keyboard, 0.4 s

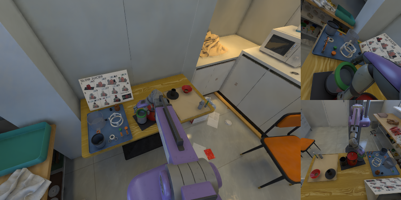R -71 816 578, -2 100 -3, -99 -1 13, 93, tips 16 -8 122, 24 101 120, 6 102 123, -9 31 77, -18 32 69. Base. Head -20 49. Camera 1672, 0 75 66, 100 0 0

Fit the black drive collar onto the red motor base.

> a38 r39 w14 i1 e15 j1 x28 thumb 0 14 0 index 0 -13 2 middle 0 -14 0
